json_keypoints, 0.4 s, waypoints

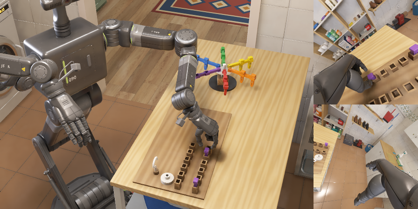R 433 -258 377, 0 0 -100, 100 0 0, 96, tips 15 -12 123, 21 106 124, 4 106 125, -13 107 122, -28 104 102. L 588 213 98, 0 -1 -100, -89 -46 0, 17, tips 15 -24 124, 15 -70 125, 7 -43 74, -10 -40 66, -22 -40 59. Base. Camera 1416 -774 1352, -58 51 -63, 68 73 -3
{"right": {"points": [433.5, -257.5, 497.0, 375.1, -257.5, 377.2, 491.1, -257.6, 376.8], "thumb": [14.9, -12.0, 123.1], "index": [21.1, 105.6, 124.2], "middle": [3.9, 106.3, 125.3], "ring": [-12.5, 106.7, 121.6], "little": [-28.1, 104.4, 102.2]}, "left": {"points": [588.1, 214.3, 217.9, 571.6, 204.7, 97.9, 604.5, 221.9, 97.8], "thumb": [15.0, -24.3, 124.2], "index": [15.2, -69.7, 125.5], "middle": [6.6, -43.2, 74.0], "ring": [-9.8, -40.2, 65.8], "little": [-21.8, -39.5, 59.0]}, "base": [0.0, 0.0, 0.000]}

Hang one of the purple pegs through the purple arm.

{"right": {"points": [433.6, -257.3, 497.0, 375.4, -257.2, 377.0, 491.4, -257.4, 376.9]}, "left": {"points": [590.0, 213.9, 203.5, 575.3, 204.8, 83.8, 602.8, 219.9, 83.3], "thumb": [15.0, -28.3, 124.2], "index": [15.2, -64.7, 125.5], "middle": [6.5, -44.0, 73.3], "ring": [-9.9, -40.1, 65.8], "little": [-21.4, -39.5, 58.4]}, "base": [-0.6, 0.7, 0.000]}
